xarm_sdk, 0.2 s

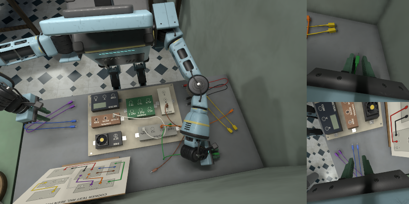R 400 -358 224, 0 18 -98, 100 0 1, 25. L 673 432 32, 7 80 -60, 100 -9 -1, 25. Base. Camera 719 82 932, -40 7 -91, 16 99 0
right.set_servo_cartesian([400.3, -358.1, 223.9, 179.7, -10.1, 90.2])
right.set_gripper_position(197)
left.set_servo_cartesian([672.6, 432.3, 31.5, -179.4, -53.0, 84.3])
left.set_gripper_position(193)
base.move(0.0, 0.0, 0.0)

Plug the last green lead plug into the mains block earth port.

left.set_servo_cartesian([673.1, 431.0, 25.5, -179.4, -53.0, 84.3])
base.move(0.1, -0.1, 0.0)
